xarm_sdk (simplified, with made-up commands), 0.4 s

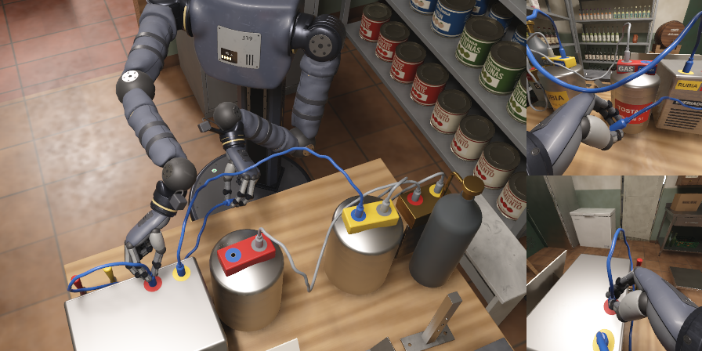R 793 15 1070, 50 33 -80, 55 -83 1, 2, tips 13 43 122, 25 56 126, 7 63 126, -10 43 56, -22 42 51. L 501 100 970, 64 -11 -76, -39 -90 -19, 12, tips 14 -31 125, 24 -58 125, 5 -58 125, -10 -43 56, -22 -42 51. Base. Camera 1271 391 2165, -58 -16 -80, -28 96 1
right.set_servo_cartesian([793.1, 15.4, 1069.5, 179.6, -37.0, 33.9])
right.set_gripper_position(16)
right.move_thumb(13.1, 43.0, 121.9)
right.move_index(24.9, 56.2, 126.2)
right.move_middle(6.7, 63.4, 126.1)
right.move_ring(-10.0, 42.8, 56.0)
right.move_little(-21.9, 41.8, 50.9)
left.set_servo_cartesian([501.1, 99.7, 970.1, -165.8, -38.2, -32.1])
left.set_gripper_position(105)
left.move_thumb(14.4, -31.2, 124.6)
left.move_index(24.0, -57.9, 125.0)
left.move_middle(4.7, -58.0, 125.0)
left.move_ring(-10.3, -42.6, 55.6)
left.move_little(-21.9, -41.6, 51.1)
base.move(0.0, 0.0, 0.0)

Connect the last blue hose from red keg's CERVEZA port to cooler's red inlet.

right.set_servo_cartesian([792.5, 14.6, 1069.0, 179.8, -37.3, 33.8])
right.set_gripper_position(284)
right.move_thumb(15.2, 21.4, 124.2)
right.move_index(23.8, 70.7, 124.5)
right.move_middle(5.6, 69.5, 124.4)
right.move_ring(-9.9, 41.3, 62.3)
right.move_little(-21.3, 38.9, 56.2)
left.set_servo_cartesian([543.3, 112.7, 1026.4, -159.4, -49.4, -26.4])
left.set_gripper_position(0)
left.move_thumb(18.5, -61.2, 112.5)
left.move_index(21.1, -42.6, 118.7)
left.move_middle(4.7, -44.0, 117.7)
left.move_ring(-10.7, -42.2, 56.0)
left.move_little(-21.1, -40.8, 52.0)
base.move(0.1, 0.0, 0.0)
